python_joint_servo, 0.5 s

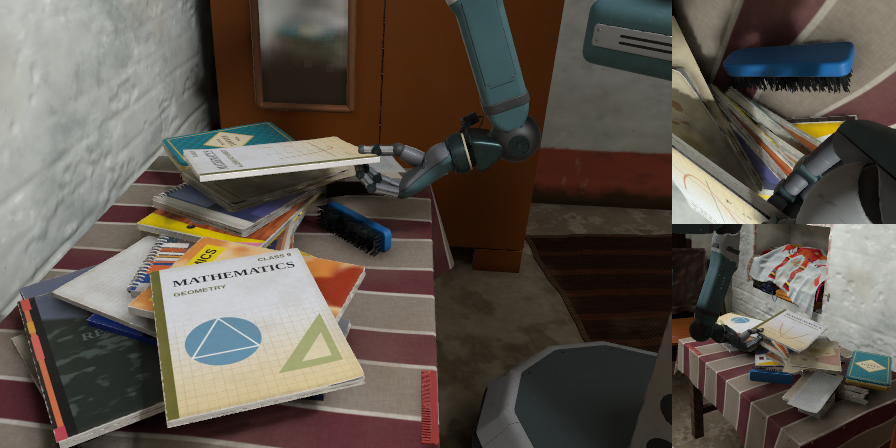R joints -48 80 122 -92 -170, 394 336 730, 72 63 29, 10 32 -94, 5, tips 15 36 124, 19 55 125, 4 56 125. Torso joints 618. Camera -323 965 1122, 69 -55 -47, -62 -78 0
arm.servo_j([-0.831, 1.395, 2.130, -1.609, -2.967])
arm.gripper.move(0.005)
arm.move_thumb(0.015, 0.036, 0.124)
arm.move_index(0.019, 0.055, 0.125)
arm.move_middle(0.004, 0.056, 0.125)
torso.move(0.618)

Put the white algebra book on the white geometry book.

arm.servo_j([-1.080, 1.398, 2.107, -1.607, -2.974])
arm.gripper.move(0.000)
arm.move_thumb(0.019, 0.069, 0.108)
arm.move_index(0.020, 0.035, 0.116)
arm.move_middle(0.005, 0.049, 0.122)
